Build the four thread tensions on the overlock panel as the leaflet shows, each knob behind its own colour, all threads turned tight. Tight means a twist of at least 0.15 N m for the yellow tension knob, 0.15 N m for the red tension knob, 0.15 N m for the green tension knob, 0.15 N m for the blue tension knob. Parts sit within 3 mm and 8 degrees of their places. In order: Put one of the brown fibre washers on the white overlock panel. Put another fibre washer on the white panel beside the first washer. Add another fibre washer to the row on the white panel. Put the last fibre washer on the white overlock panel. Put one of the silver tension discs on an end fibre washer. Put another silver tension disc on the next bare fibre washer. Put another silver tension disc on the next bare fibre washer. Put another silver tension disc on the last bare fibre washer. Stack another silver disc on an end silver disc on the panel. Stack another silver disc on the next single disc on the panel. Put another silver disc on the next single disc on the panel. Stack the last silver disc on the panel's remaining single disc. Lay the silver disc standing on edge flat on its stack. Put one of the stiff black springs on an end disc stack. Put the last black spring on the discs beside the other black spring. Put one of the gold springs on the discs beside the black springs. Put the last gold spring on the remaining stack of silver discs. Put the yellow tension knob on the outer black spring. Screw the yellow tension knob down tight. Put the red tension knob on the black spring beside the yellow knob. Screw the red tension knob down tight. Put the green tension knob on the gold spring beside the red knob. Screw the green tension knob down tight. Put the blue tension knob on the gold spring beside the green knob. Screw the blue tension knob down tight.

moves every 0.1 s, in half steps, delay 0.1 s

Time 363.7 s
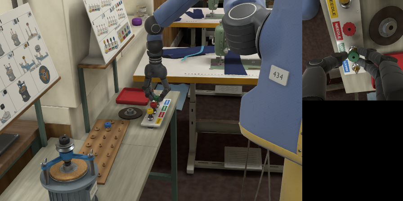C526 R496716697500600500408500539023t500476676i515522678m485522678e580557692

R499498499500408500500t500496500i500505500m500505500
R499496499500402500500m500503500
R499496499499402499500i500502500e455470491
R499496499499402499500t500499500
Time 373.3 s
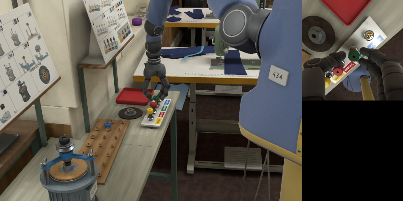C526 R495716697500600500585500553033t500472677i515527678m485527678e526525671

R501496496500402500500
R503498497500428500500
R501498499500468500500
hold
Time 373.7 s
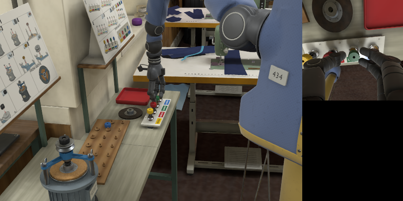C526 R495716697500600500533500594033t500472677i515527678m485527678e517523666

Rt500501500
Rt500505500i500496500m500496500
hold
Rt500505500m500496500
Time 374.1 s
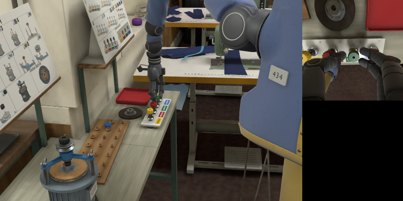C526 R495716697500600500530500595028t500474677i515525678m485525678e516523666

Rt500505500i500496500m500496500
Rt500505500i500496500m500496500
Rt500500499m500501501
Rt500502499i500501500m500499500
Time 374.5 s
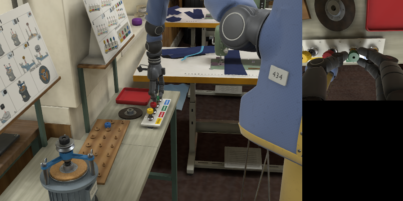C526 R495716697500600500530500595021t500478677i515522678m485522678e516523666

Rt500511496i500493498m500492498
Rt500520493i500487496m500486495
Rt500521491i500485494m500484494
R501496499500526500500t500521491i500485495m500483494e513512513
R501496499500568500500t500521491
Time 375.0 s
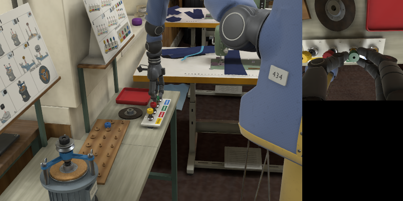C526 R495716697500600500533500594018t500480676i515520677m485521678e516523666

R501496499500594500500t500523490i500483494m500482493
R501496499500602500500e541518530
R501496499501602501500
R501496499501602501500
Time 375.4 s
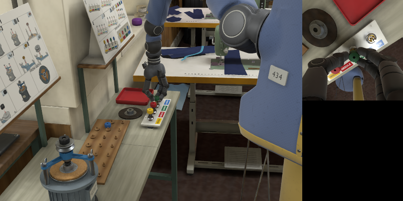C526 R495716697500600500587500550017t500480676i515520677m485521678e525524670

R503496497500600500500e543522527
R503496497500602500500
R503496497500602500500
R501496496500600500500e541530527
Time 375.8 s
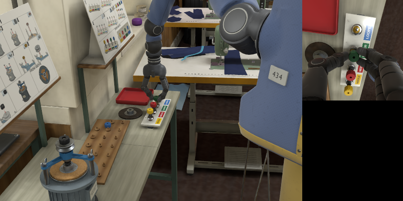C526 R495716698500600500597500475017t500480676i515520677m485521678e536527676

R501496496500602500500
R501496496500602500500
R500496494500600500500e538534525
R500498494500600500500
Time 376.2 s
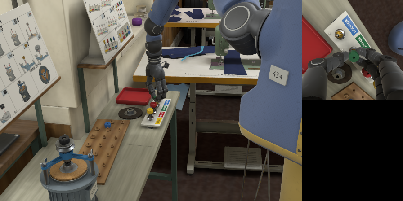C526 R495716698500600500551500414017t500480676i515519677m485520678e547531680

R500498494501600501500
R500496494501602501500e538540522
R499496496500602500500
R499498496500602500500e538544522
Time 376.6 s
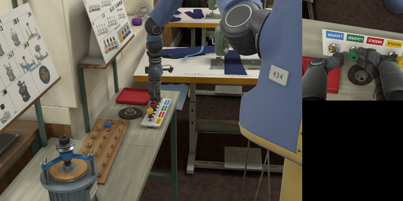C526 R496716698500600500475500403017t500480676i515519677m485520678e558537685

R499498496500600500500
R499496496500600500500
R499496496501602501500e534548517
R499498496501600501500
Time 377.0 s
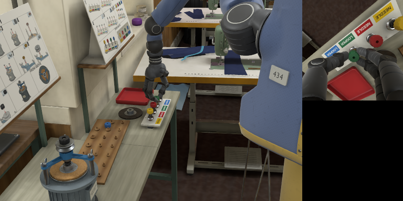C526 R496716698500600500414500448017t500480676i515519677m485520678e568545688

R499498496500598500500
R497496497500596500500e525548514
R497498497501596499500
R499498499501584499500
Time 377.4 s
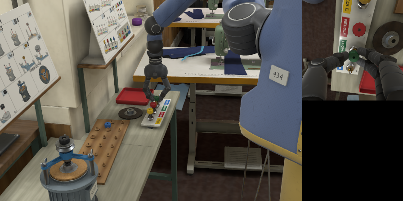C526 R496716697500600500402500521017t500480676i515519677m485520678e577554691

R499496499500548500500
hold
hold
Rt500521491i500485495m500484494
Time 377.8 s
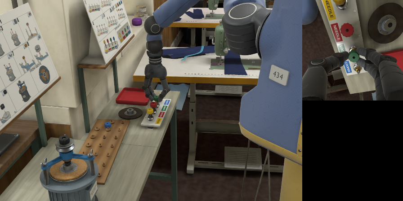C526 R496716697500600499413500550017t500480676i515519677m485520678e580558692

R500498500503496500500t500510497i500493498m500493498
R500498500503482500500t500499500i500501500m500501500e487504501
R500498500500466500500t500498500i500502500m500502500
R500498500500438500500t500497500i500503500m500503500
R500498500501412499500t500497500i500503500m500504500
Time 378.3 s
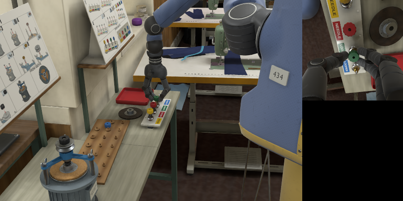C526 R496716697500600500408500538021t500478677i515521678m485522678e580557692

R500498500500402500500t500495499i500505500m500505500e452468491
R499496499500402500500i500504500m500503500e458472491
R499496499500402500500t500497500
R499496499500402500500e451474489
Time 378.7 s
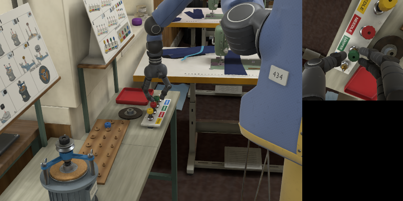C526 R496716698500600500408500460032t500472676i515526678m485526678e569546689

R499496499500402500500
R497496497500402500500e452476488
R497496497500402500500
R499496499500402500500
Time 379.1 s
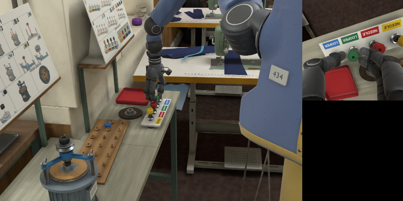C526 R495716698500600500461500408033t500472677i515527678m485527678e559539686

R499496499500402500500e449482485
R499498496500402500500
R499498496500402500500
R499496496500402500500e448486484
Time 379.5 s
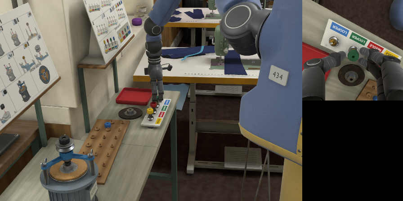C526 R495716698500600500536500407033t500472677i515527678m485527678e548533681

R499496496500402500500
R500496497500402500500
R500496497500402500500e449492482
R499496496500402500500
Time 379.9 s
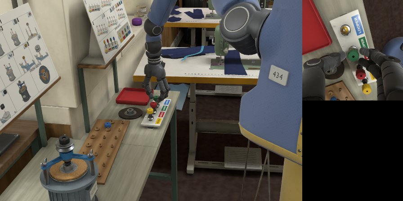C526 R495716697500600500586500448033t500472677i515527678m485526678e540529678

R501498496500402500500
R503498497499402499500e452496482
R501496496499402499500
R501496496500402500500
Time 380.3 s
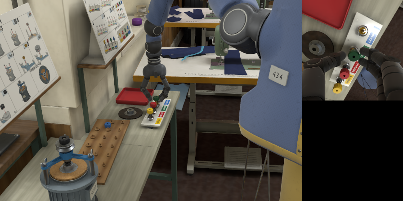C526 R495716697500600500598500522033t500472677i515527678m485527678e530526673

R503498497500404500500e452504482
R503498497499402501500
R503496497499404501500
R503496497500436500500
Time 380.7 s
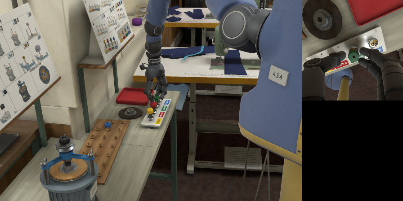C526 R495716697500600500556500583033t500472677i515527678m485527678e521524668

R500498497500476500500
hold
Rt500503500i500498500m500498500
Rt500505500i500496500m500495500
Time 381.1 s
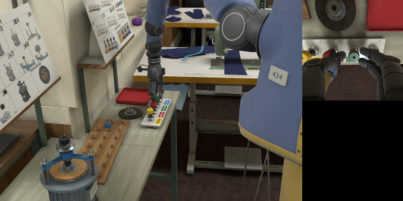C526 R495716697500600500530500595033t500472677i515527678m485526678e516523666

Rt500505500i500496500
Rt500505500i500496500m500495500
Rt500505500i500496500m500495500
Rt500505500i500496500m500501500
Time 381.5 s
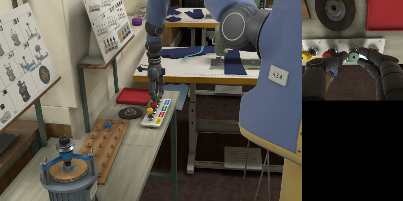C526 R495716697500600500530500595023t500477677i515523678m485522678e516523666

Rt500501500i500499500m500499500
R501498499t500508497i500495498m500493498
Rt500516493i500488496m500485495
Rt500518492i500487495
R501498499500504500500m500486495
R501496499500536500500i500488496m500486495e515512516
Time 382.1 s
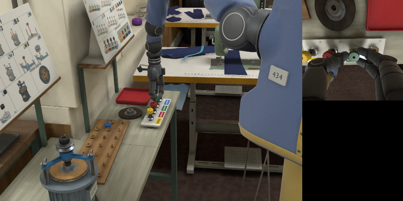C526 R495716697500600500531500595018t500480676i515520677m485521678e516524666

R501496499500576500500t500517493
R501496499501596501500t500519492i500487495m500484494e538518527
R501496499501600501500t500521491i500485495m500482494
R501496499500602500500t500523490i500483494m500481493e542520529
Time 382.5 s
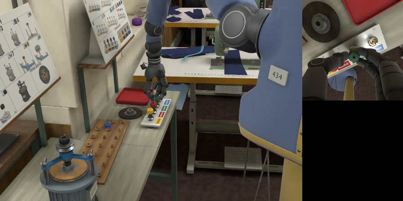C526 R495716697500600500577500563018t500480676i515520677m485520678e523524669

R501496499500602500500
R501496499500602500500t500524489
R501496496500602500500e542526529
R501496496500602500500
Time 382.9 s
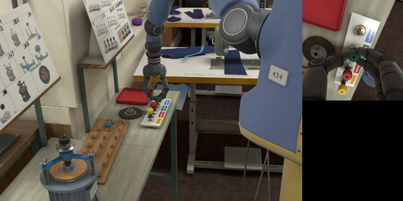C526 R495716697500600500599500490017t500480676i515519677m485520678e533526674

R501496496500600500500
R501496496500600500500e541532525
R501496496501602501500
R501496496501602501500e542536526
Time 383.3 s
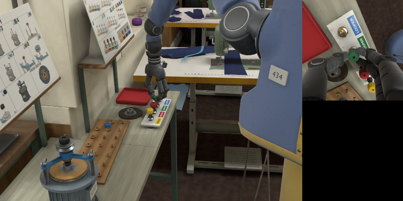C526 R495716698500600500556500417017t500480676i515519677m485520678e548532681

R500498494500600500500
R500496494500600500500
R499496496500602500500e538540522
R499498496500602500500
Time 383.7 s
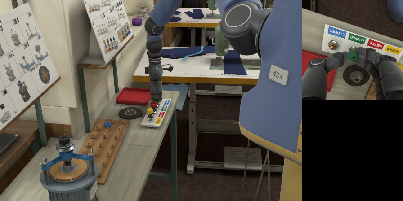C526 R496716698500600500491500400017t500480676i515519677m485520678e555536684

R499496496500602500500e536542520
R499496496500602500500
R499498496503600500500e535546519
R499496496503600500500
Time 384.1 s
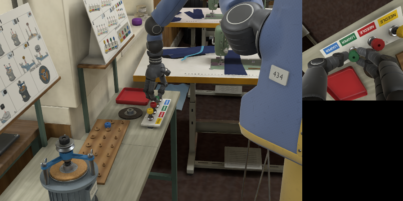C526 R496716698500600500423500436017t500480676i515519677m485520678e566543688

R499496496500600500500
R497498497500598500500e529550516
R497498497500598500500
R499496496500596500500
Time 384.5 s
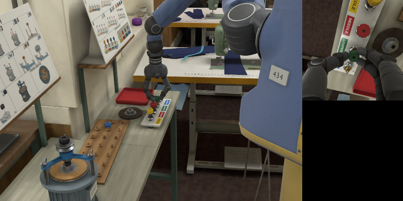C526 R496716697500600500400500506017t500480676i515519677m485520678e575552691

R499498499501578499500
R499498499501538499500
hold
R500496500500500500500
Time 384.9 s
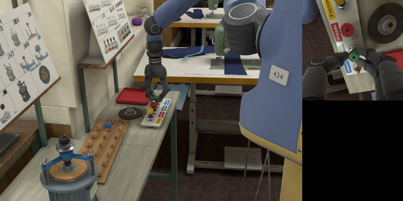C526 R496716697500600500413500549017t500480676i515519677m485520678e580558692

hold
R500498500t500513495i500491497m500489497
Rt500501500i500499500m500499500
R500498500501490499500t500499500i500501500m500501500
R500498500501478499500t500498500i500502500m500503500
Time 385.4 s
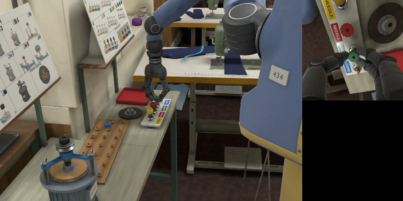C526 R496716697500600500413500550019t500479677i515520678m485520678e580558692

R500498500500456500500t500497500i500503500m500504500
R500498500500426500500t500495499i500506500m500506500e470478495
R500498500500406500500t500495499i500507500
R501496499500402500500i500504500e458470491
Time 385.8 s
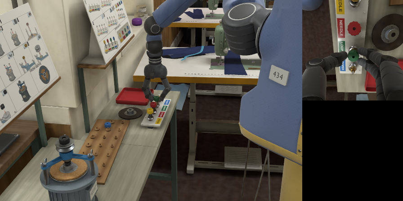C526 R496717697500600500402500518027t500475677i515523678m485524678e577554692

R500496497500402500500t500499500m500501500
R499496499500400500500
R499496499500402500500e453474489
R499496499500402500500
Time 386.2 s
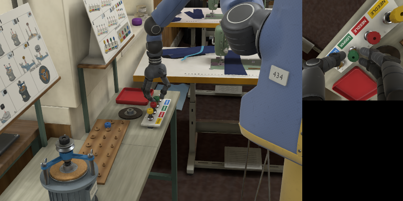C526 R496717698500600500417500444033t500472676i515527678m485527678e568545689

R499496499500402500500
R497496497500402500500e448478487
R497496497500402500500
R499498499500402500500e449482485
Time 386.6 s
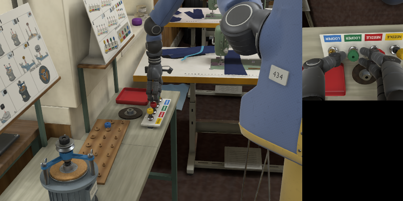C526 R495716698500600500478500403033t500472676i515527678m485527678e558538685

R500498497500402500500
R499496496500402500500
R499496496500402500500e451486484
R499498496500402500500
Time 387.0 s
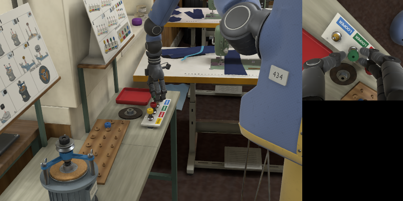C526 R495716697500600500559500419033t500472676i515527678m485527678e545531680

R499496496500402500500
R500496497500402500500e449492482
R501498496500402500500
R501498496500402500500
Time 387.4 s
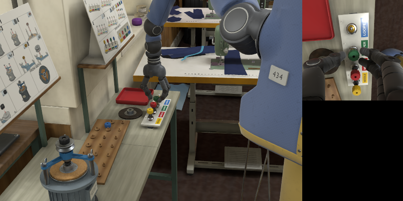C526 R495716697500600500598500482033t500472676i515527678m485527678e534527675

R501496496500404500500e452498482
R501496496499402499500
R501498496497402500500
R503498497499402501500e455504482
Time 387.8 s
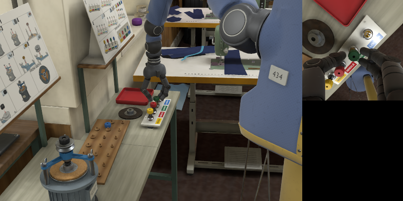C526 R495716697501600500588499547033t500472676i515527678m485527678e527525671

R501496499500402500500
R501496499500414500500
R503498497500452500500
R503498497
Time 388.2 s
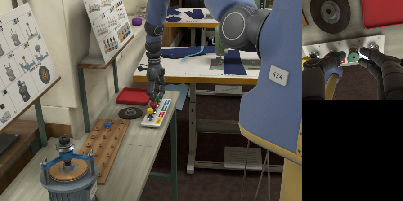C526 R495716697500600500535500593033t500472676i515527678m485527678e517524666

hold
Rt500504500i500496500m500495500
hold
Rt500504500i500496500m500495500
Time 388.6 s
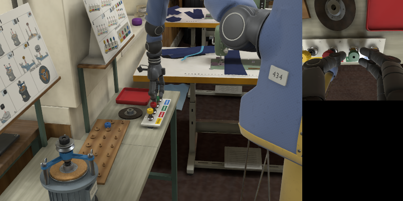C526 R496716697500600500530500595029t500474676i515526678m485525678e516524666

Rt500504500i500496500m500495500
Rt500504500i500496500m500495500
Rt500504501i500496501m500500499
Rt500501500i500499500m500498499
